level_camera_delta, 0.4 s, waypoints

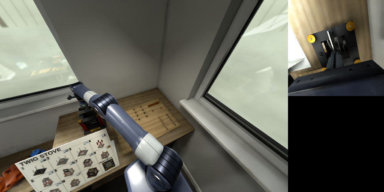R -464 628 498, -9 100 -4, -42 0 91, 4. Base. Camera 813, 0 69 73, 100 0 0

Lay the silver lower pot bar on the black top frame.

R500512500500500500496
